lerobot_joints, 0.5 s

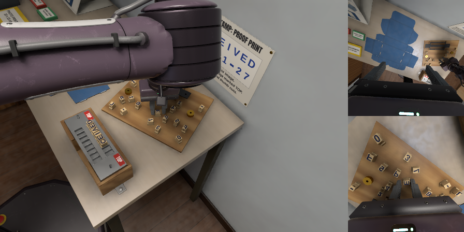R joints 87 31 -120 81 -58 2 -88, 514 -189 31, 1 0 -100, -77 64 0, 25. L joints 134 13 -133 73 -76 49 144, 572 153 395, 0 0 -100, 9 -100 0, 110. Torso joints 789. Base. Camera 145 -501 635, 51 34 -79, 64 -76 8
{"right_j1.pos": 87.0, "right_j2.pos": 30.6, "right_j3.pos": -120.2, "right_j4.pos": 81.3, "right_j5.pos": -57.9, "right_j6.pos": 1.5, "right_j7.pos": -87.9, "right_grip.pos": 23, "left_j1.pos": 134.2, "left_j2.pos": 13.4, "left_j3.pos": -133.3, "left_j4.pos": 73.0, "left_j5.pos": -76.0, "left_j6.pos": 49.2, "left_j7.pos": 143.9, "left_grip.pos": 100, "t1.pos": 789.4, "forward.pos": 0.0, "left.pos": 0.0, "turn_left.pos": 0.0}

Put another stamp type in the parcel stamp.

{"right_j1.pos": 87.1, "right_j2.pos": 30.4, "right_j3.pos": -120.1, "right_j4.pos": 81.2, "right_j5.pos": -58.2, "right_j6.pos": 1.8, "right_j7.pos": -87.8, "right_grip.pos": 0, "left_j1.pos": 134.2, "left_j2.pos": 13.4, "left_j3.pos": -133.3, "left_j4.pos": 73.0, "left_j5.pos": -76.0, "left_j6.pos": 49.2, "left_j7.pos": 143.9, "left_grip.pos": 100, "t1.pos": 789.5, "forward.pos": 0.1, "left.pos": 0.0, "turn_left.pos": 0.0}
